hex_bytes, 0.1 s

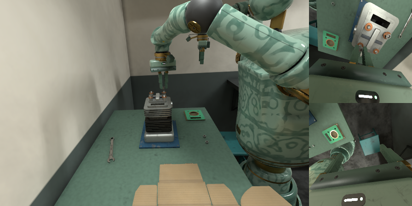R 288 161 1054, 0 100 0, 19 0 98, 110. L 31 218 731, 1 100 0, -99 1 -12, 12. Base. Camera 458, -2 38 92, 100 6 0

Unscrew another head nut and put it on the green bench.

80080080080080080000080B7E87EA800801838FFB800800800
